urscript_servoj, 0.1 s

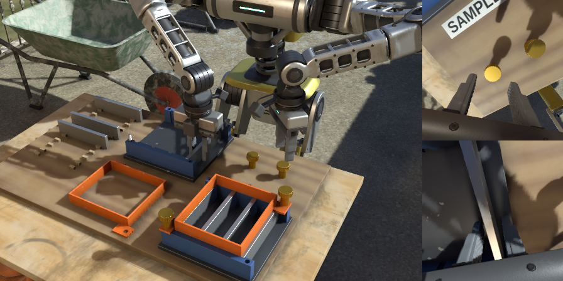R joints 112 0 -130 85 -59 56 68, 440 12 44, 0 0 -100, 2 100 0, 27. L joints 112 52 -117 115 -81 76 11, 400 219 97, 0 0 -100, -73 -68 0, 46. Torso joints 391. Base. Camera 1321 525 781, -72 -39 -57, -47 88 -1
servoj([1.9551, -0.0007, -2.2653, 1.4826, -1.0301, 0.9830, 1.1926]) # right
rq_move(193) # right
servoj([1.9577, 0.9110, -2.0418, 1.9999, -1.4190, 1.3324, 0.1963]) # left
rq_move(148) # left
set_torso([0.391])
set_base([0.000, 0.000, 0.0000])

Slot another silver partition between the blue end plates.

servoj([1.9746, 0.0070, -2.2529, 1.4894, -1.0193, 1.0003, 1.1889]) # right
servoj([1.9584, 0.9116, -2.0416, 2.0015, -1.4190, 1.3327, 0.1973]) # left
